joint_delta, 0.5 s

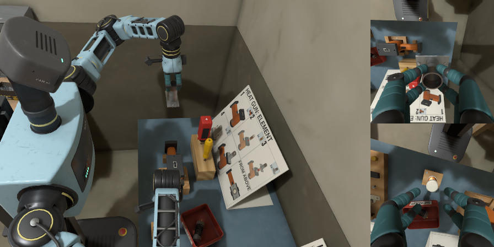R joints 82 45 -92 130 81 -88 -20, 339 -108 116, 0 0 -100, -26 96 0, 43, tips 18 -30 131, 19 30 131, -19 30 131, -19 -30 131. L joints 114 73 -85 119 107 -108 -40, 389 293 329, 9 0 -100, -2 100 0, 14, tips 19 15 130, 19 -15 130, -19 -15 130, -19 15 130. Torso joints 736. Base. Camera 291 -455 946, 14 66 -73, 99 -12 9

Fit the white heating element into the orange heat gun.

R482498483491471516497487t500507499i500489498m500489498r500512498 L500500500500500500500486t500490496i500515494m500516493r500484493 B500500500
